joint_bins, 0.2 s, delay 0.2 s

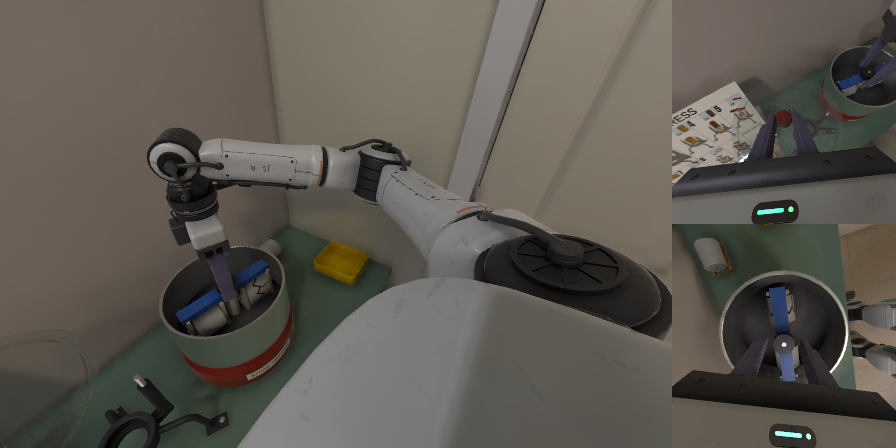R joints 76 49 -69 95 -98 101 160, 489 -269 188, 0 0 -100, -90 44 1, 59. L joints 76 29 -57 124 -120 100 56, 471 46 317, 54 -26 -80, -43 -90 0, 28. Torso joints 394. Base. Camera 115 -74 598, 41 -68 -60, -86 -52 0

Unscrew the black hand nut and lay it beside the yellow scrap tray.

128 128 128 128 128 128 128 37 128 128 128 128 128 128 128 0 128 128 128 128
